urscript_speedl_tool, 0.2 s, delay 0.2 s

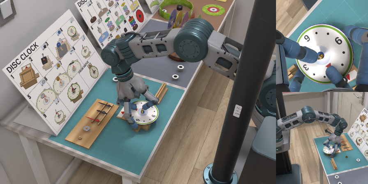R 9 877 843, 34 93 -15, -85 37 37, 26, tips 0 -22 127, 67 0 158, 0 23 127, -66 0 158. Base. Camera 920, 0 68 73, 100 1 0

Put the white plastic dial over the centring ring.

speedl(in_tool([-0.001, 0.002, 0.004, 0.21, 0.00, 0.00]), a=5)
rq_move(214)
set_thumb([0.000, 0.000, 0.000])
set_index([0.000, 0.000, 0.000])
set_middle([0.000, 0.000, 0.000])
set_ring([0.000, 0.000, 0.000])
set_base([0.000, 0.000, 0.00])
